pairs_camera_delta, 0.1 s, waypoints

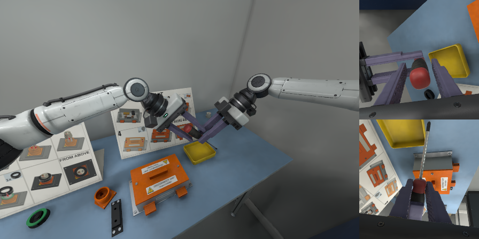R 83 68 469, -65 67 35, 14 56 -81, 27. L 61 53 456, 71 52 48, -69 64 33, 52. Base. Camera 1345, 0 -82 -57

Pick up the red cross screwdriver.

R: position x=+0 y=+0 z=+0 rotation rx=-0.1 ry=-0.1 rz=-0.1 grip=-27 | L: position x=+0 y=+0 z=+0 rotation rx=-0.5 ry=-0.3 rz=+0.4 grip=-40 | base forward=+0 left=+0 turn_left=+0.0
